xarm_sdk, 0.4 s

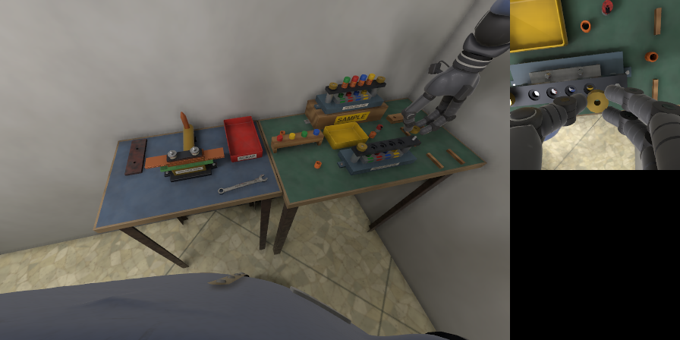R 715 -347 152, -1 0 -100, 30 -95 -1, 20, tips 0 -21 177, 15 21 178, -15 21 178. Base. Camera 127 13 555, 57 16 -80, 27 -96 -1
arm.set_servo_cartesian([714.6, -347.4, 151.9, -179.7, 0.3, 17.7])
arm.set_gripper_position(112)
arm.move_thumb(0.0, -21.5, 176.5)
arm.move_index(15.2, 21.4, 177.9)
arm.move_middle(-15.2, 20.8, 178.1)
base.move(0.0, 0.0, 0.0)

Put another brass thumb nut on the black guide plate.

arm.set_servo_cartesian([732.9, -378.8, 131.4, -180.1, 0.0, 22.5])
arm.set_gripper_position(29)
arm.move_thumb(0.0, -14.7, 174.5)
arm.move_index(15.2, 16.6, 176.6)
arm.move_middle(-15.2, 15.4, 176.3)
